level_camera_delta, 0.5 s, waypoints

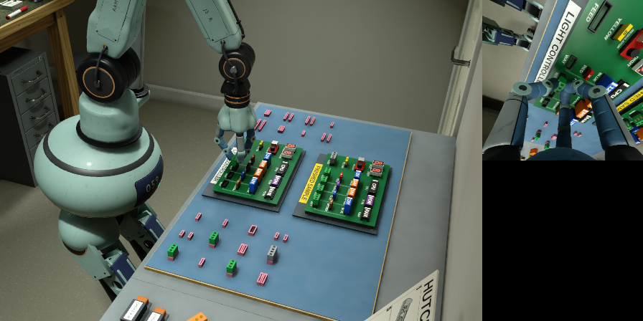R -6 760 1131, 0 100 -2, 94 -1 -35, 6, tips 0 -15 145, 5 7 143, -4 7 143. Base. Camera 1684, 0 56 83, 100 -1 0

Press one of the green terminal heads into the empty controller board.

R500516500500500500533t500534474i467477462m532477464 B500500500
